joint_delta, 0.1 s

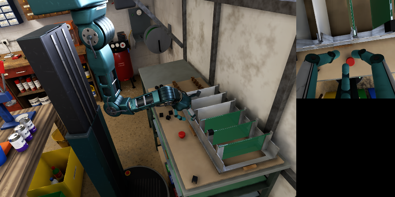R joints 12 -9 121 46 -83 105, 416 31 144, 33 7 -94, -41 -89 -21, 33, tips 0 -24 152, 21 12 153, -22 13 153. Torso joints 829. Base. Camera 307 -666 766, -10 82 -57, 99 3 -14

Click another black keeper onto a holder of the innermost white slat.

R431516475481414458499t500500500i499500499m500500500
